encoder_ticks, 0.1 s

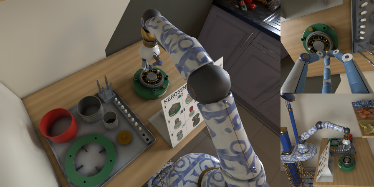R joints 0 46 -21 58 13 79 -66, 630 -117 1062, -2 -4 -100, 67 74 -4, 6, tips 0 -12 146, 9 5 146, -10 5 146. Torso joints 571. Base. Camera 264 264 1636, 39 -37 -84, -62 -78 5
2048,2566,1805,2711,2193,2947,1302,6,0,-12,146,9,5,146,-10,5,146,571,0,0,2048

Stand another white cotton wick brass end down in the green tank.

2122,2645,1824,2602,2195,2960,1222,0,0,-3,141,-3,-2,139,3,-1,139,571,0,0,2048
